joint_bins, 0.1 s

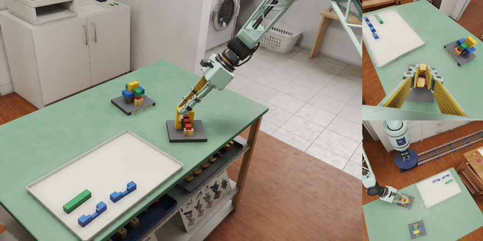R joints 25 52 93 60 40 57, 924 -212 132, 38 43 -82, 75 -66 0, 23. Torso joints 164. Camera 215 751 890, 49 -66 -57, -76 -64 9

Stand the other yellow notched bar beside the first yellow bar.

128 129 128 129 128 127 20 128
